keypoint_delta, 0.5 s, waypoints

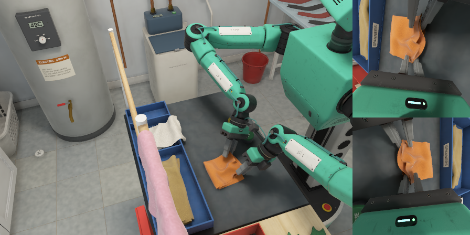R 159 891 665, -31 80 -52, -77 -53 -36, 15. L 200 890 583, -55 83 -6, 77 53 36, 14. Base. Camera 923, -3 71 70, 100 5 0

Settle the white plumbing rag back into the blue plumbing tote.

R505469483527523546528540547 L495474497548516522542531519 B500500500
